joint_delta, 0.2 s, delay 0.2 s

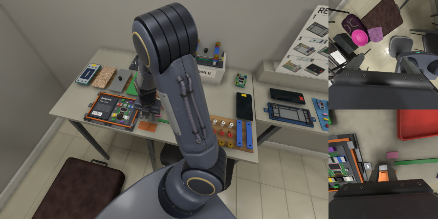R joints -31 37 -43 118 9 31 38, 395 -226 22, 0 0 -100, -77 -64 0, 23. L joints 24 -13 5 87 -18 98 -23, 276 406 365, 0 0 -100, 0 -100 0, 110. Torso joints 532. Base. Head -36 56. Camera 30 -42 674, 46 -33 -83, -59 -81 0

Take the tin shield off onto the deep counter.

R520515515501509480490477 B500500500
